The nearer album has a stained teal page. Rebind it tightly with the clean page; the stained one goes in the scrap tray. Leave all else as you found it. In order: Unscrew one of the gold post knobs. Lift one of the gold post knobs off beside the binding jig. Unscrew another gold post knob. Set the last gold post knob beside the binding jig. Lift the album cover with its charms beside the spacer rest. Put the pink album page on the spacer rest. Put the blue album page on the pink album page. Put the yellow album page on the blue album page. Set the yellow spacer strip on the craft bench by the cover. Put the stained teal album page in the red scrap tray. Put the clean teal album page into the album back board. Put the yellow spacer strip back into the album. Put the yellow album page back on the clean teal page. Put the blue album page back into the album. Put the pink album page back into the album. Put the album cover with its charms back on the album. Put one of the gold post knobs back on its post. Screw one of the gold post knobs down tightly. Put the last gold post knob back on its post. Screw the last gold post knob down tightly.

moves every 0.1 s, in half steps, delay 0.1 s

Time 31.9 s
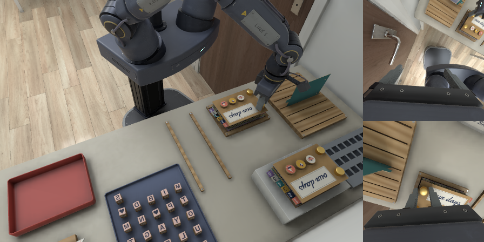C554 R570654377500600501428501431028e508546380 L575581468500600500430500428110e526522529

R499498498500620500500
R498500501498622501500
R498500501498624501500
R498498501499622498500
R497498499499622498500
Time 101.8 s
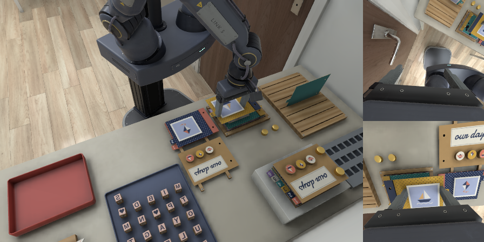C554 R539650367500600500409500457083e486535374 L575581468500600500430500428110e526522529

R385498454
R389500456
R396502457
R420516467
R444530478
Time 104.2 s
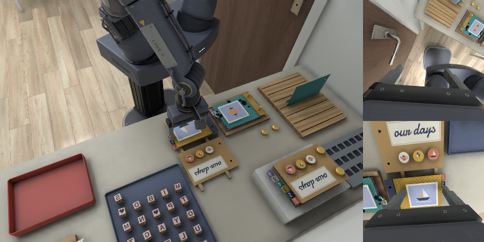C554 R506659353500600500409500457098e468534368 L575581468500600500430500428110e526522529

hold
hold
hold
R503480505500500500460
R515462510500500500460
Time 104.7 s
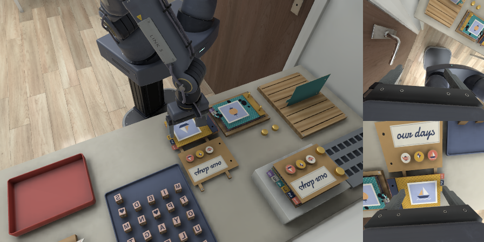C554 R506656353500600500410500457098e466532369 L575581468500600500430500428110e526522529

R544462526499500498460
R578478541
R603490555500500500500e565512503
R619496562500500500460
R621498566500500500465
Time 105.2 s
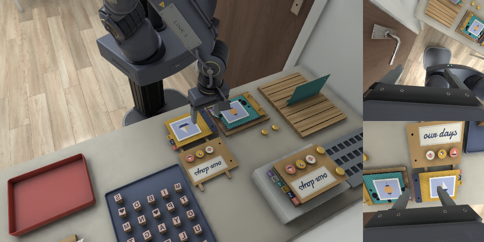C554 R523650362500600500409500458063e472531373 L575581468500600500430500428110e526522529

R625500568
R623498565
R619500562
R604504556
R585514547
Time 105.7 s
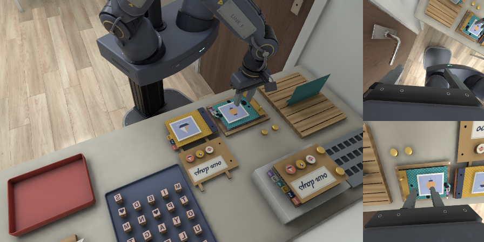C554 R555650378499600500409500458035e496538378 L575581468500600500430500428110e526522529

R555534529
R528552514
R506548503
R498530501
R497514499
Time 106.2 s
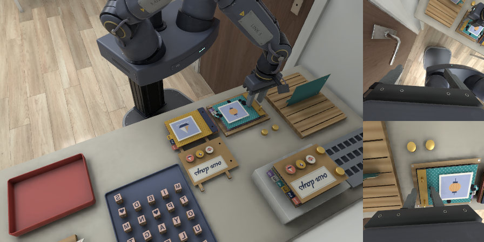C554 R566660384500600500409500458035e509546381 L575581468500600500430500428110e526522529

R497504499
hold
hold
R498498501500500500480
hold
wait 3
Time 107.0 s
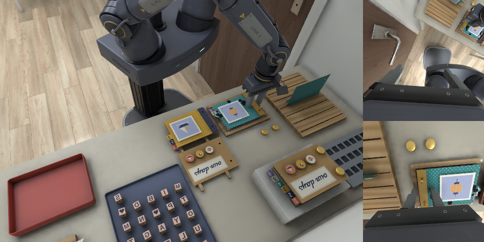C554 R566661384500600500409500458035e510547381 L575581468500600500430500428110e526522529

hold
hold
R499498498500500500492
hold
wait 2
R498494501e494500494
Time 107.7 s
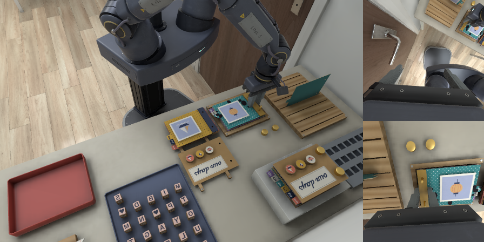C554 R566661384500600500409500458021e510547381 L575581468500600500430500428110e526522529

R498488501
R498478501
R498470501
R498464501
R496464497
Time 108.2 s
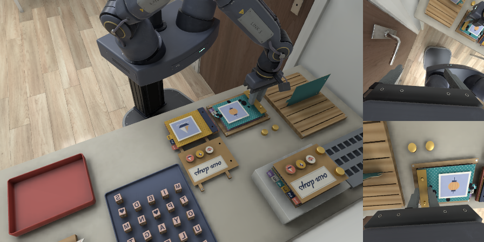C554 R566656384500600500409500458021e508546381 L575581468500600500430500428110e526522529

R494466481
R488474458
R482486426
R477494396
R473498378
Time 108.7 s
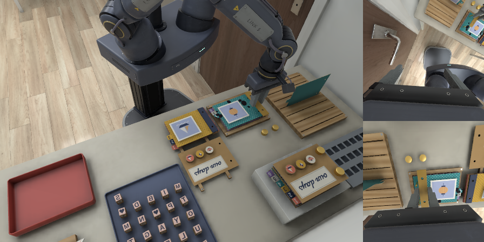C554 R564650373500600500409500458021e502543378 L575581468500600500430500428110e526522529

R470500372
R472502387
R477510405
R484532434
R491554464
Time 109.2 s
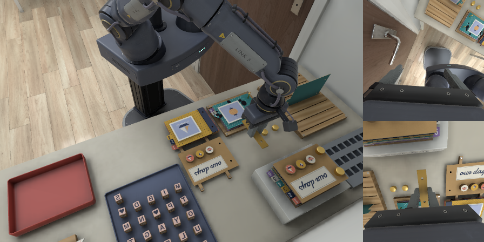C554 R557652345500600501409500458021e496548366 L575581468500600500430500428110e526522529

R496564484e512540477
R498560497
R498542501
R498526501
R498512501
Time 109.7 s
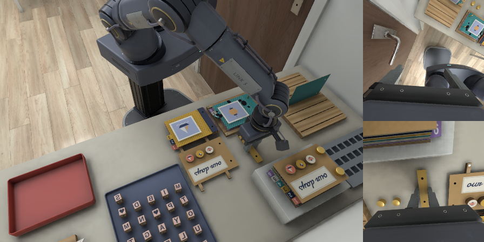C554 R556666341500600500409500458021e499558361 L575581468500600500430500428110e526522529

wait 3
R498500501500500500540
R498500501500500500540
R498500501500500500540
R498500501500500500540
R501500502500500500540
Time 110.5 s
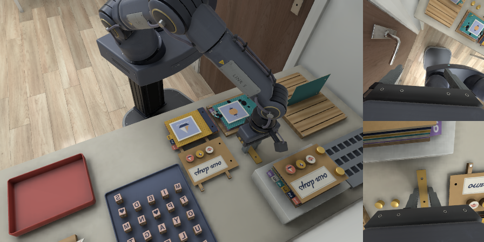C554 R556667341500600500409500458033e499558361 L575581468500600500430500428110e526522529

R502500503500500500540
R502500503500500500536
hold
hold
hold
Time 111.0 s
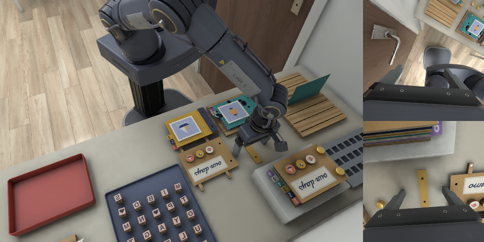C554 R557667342500600500409500458097e499558361 L575581468500600500430500428110e526522529

R498498501
R498496501
R498492501
R500486500
R498472501
R498450501
R494436510
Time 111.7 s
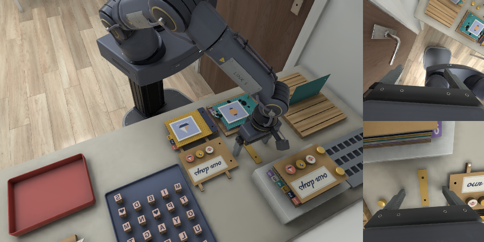C554 R557663342500600500409500458098e497555362 L575581468500600500430500428110e526522529

R490438528
R483454560
R473476592
R467496610
R467506610
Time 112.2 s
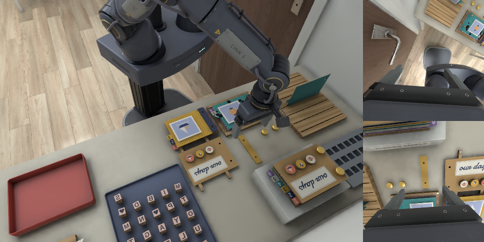C554 R553652356500600500409500458098e493542370 L575581468500600500430500428110e526522529

R476520584
R483538553
R492544523
R495536507
R498520501
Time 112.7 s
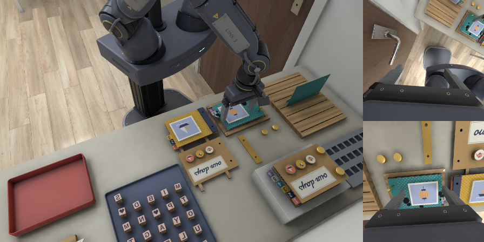C554 R549658371500600500409500458098e496541374 L575581468500600500430500428110e526522529

R498508501499500498500
hold
hold
hold
hold
hold
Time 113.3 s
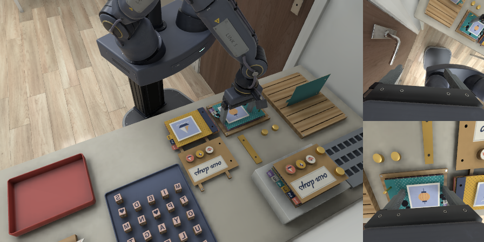C554 R549661371500600500409500458098e498542374 L575581468500600500430500428110e526522529

hold
R500498500
hold
hold
hold
R497500499500500500479
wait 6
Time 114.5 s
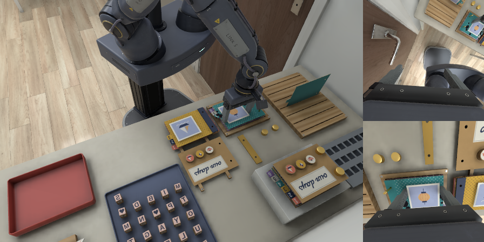C554 R549661371500600500409500458083e498543374 L575581468500600500430500428110e526522529

hold
R498492501
R498486501500500500490
R498476501e485492497
R498470501
R497464499
